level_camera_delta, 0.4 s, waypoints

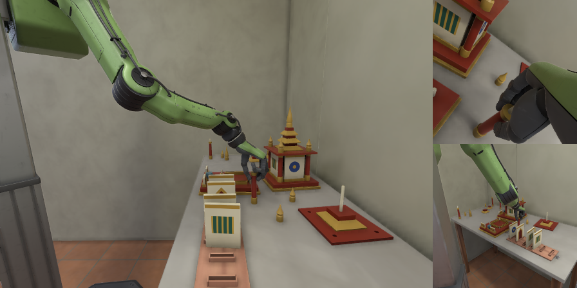R 127 251 663, 0 100 0, 100 0 -1, 15, tips 15 31 124, 23 61 125, 6 61 125, -10 40 66. Base. Camera 354, -1 19 98, 100 3 0

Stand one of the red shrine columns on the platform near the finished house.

R500500500500500500485t502510497i499494498m500495498r500500497 B500500500
